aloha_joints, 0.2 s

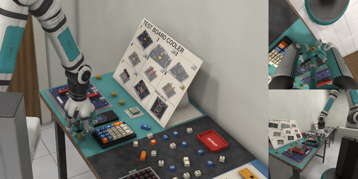R joints 39 17 140 0 23 -71, 319 -211 42, 0 0 -100, 85 53 0, 29, tips 0 -22 146, 21 -7 147, 13 18 147, -13 18 146, -21 -7 146. Torso joints 708. Base. Camera -953 -409 1085, 83 1 -56, 3 -100 4
[0.684, 0.298, 2.444, -0.001, 0.400, -1.241, 0.18, 0.000, -0.022, 0.146, 0.021, -0.007, 0.147, 0.013, 0.018, 0.147, -0.013, 0.018, 0.146, -0.021, -0.007, 0.146, 0.708, 0.000, 0.000, 0.000]

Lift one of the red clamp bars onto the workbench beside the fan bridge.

[0.684, 0.247, 2.447, -0.001, 0.449, -1.242, 0.18, 0.000, -0.023, 0.147, 0.022, -0.007, 0.147, 0.013, 0.019, 0.147, -0.013, 0.018, 0.146, -0.021, -0.007, 0.146, 0.708, 0.000, 0.000, 0.000]
